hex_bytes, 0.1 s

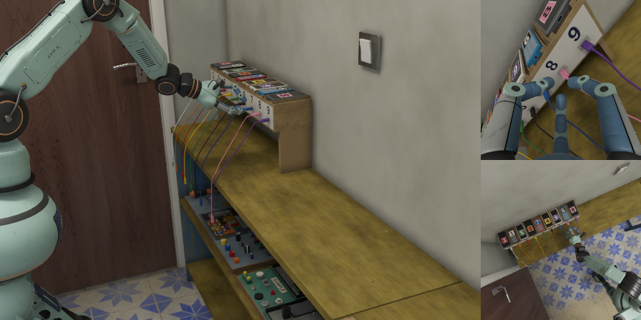R -25 488 1684, 86 45 26, -38 88 -27, 24, tips 0 -20 146, 17 10 146, -17 10 146. Base. Camera 1460, -2 37 93, 100 5 0

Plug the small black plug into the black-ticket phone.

800800800800800800D3F8008008008008008008008008007FC800801
